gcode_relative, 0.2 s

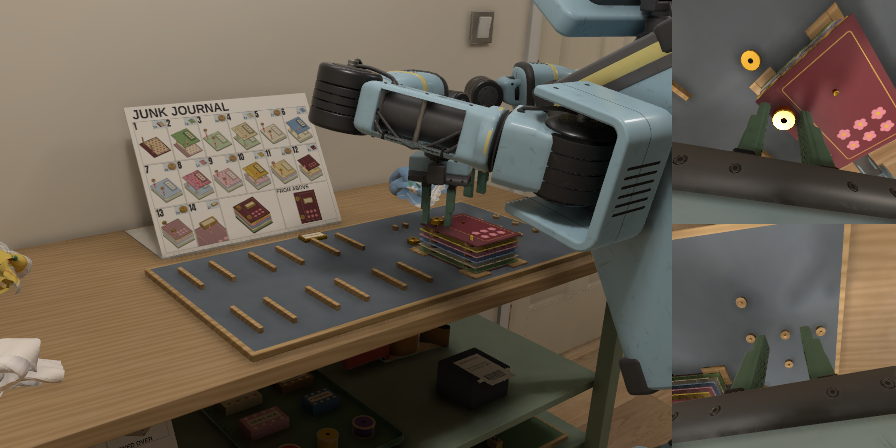R 571 -128 81, 0 0 -100, 11 -99 0, 36. L 459 95 85, 0 0 -100, -82 -57 0, 32. Base. Camera -486 1040 514, 76 -57 -32, -59 -81 3

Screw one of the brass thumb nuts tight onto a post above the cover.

T2 G91 G1 X0.5 Y0.0 Z0.5 A0.0 B0.0 C20.6 S31.6
